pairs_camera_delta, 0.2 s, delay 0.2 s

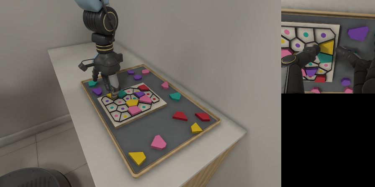R -129 -15 634, -1 79 62, -54 -53 66, 37, tips 0 -31 176, 30 114 166, 0 29 178, -30 116 164. Camera 444, 2 -79 -62

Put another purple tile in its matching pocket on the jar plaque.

position x=-46 y=-31 z=+15 rotation rx=+0.4 ry=+2.9 rz=+2.6 grip=+16 thumb thumb_x=+0 thumb_y=-7 thumb_z=+0 index index_x=+0 index_y=+11 index_z=-9 middle middle_x=+0 middle_y=+7 middle_z=+0 ring ring_x=+0 ring_y=+9 ring_z=-7
